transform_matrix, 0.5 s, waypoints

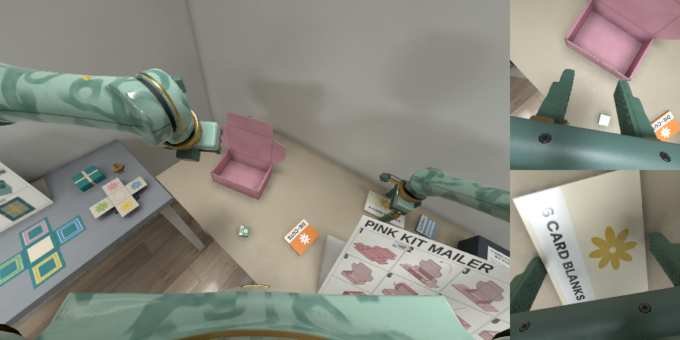R 423 -517 20, 10 -5 -99, 84 -54 11, 110. L 419 121 341, 53 -4 -85, -8 -100 -1, 44. Base. Head 0 52. Camera 119 0 637, 62 0 -79, 1 -100 0
right matrix: 0.541 0.835 0.099 0.423 0.841 -0.539 -0.054 -0.517 0.009 0.113 -0.994 0.020; gripper: 0.110
left matrix: 0.845 -0.081 0.529 0.419 -0.071 -0.997 -0.038 0.121 0.530 -0.006 -0.848 0.341; gripper: 0.044
base: 0.000 0.000 0.000
head: 0.006 0.903

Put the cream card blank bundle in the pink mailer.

right matrix: 0.542 0.840 0.020 0.430 0.840 -0.542 0.002 -0.520 0.012 0.015 -1.000 0.015
left matrix: 0.845 -0.081 0.529 0.419 -0.071 -0.997 -0.038 0.121 0.530 -0.006 -0.848 0.340
